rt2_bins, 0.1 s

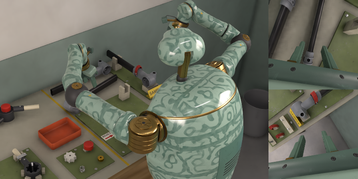R 434 -401 185, 18 28 -94, 86 -51 1, 45. L 624 -52 83, 1 -37 -93, -100 -3 0, 45. Base. Camera -521 1155 1249, 48 -65 -59, -78 -62 5

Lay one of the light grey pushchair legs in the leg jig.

0 128 128 128 128 128 128 152 128 128 127 128 128 128 152 128 128 128
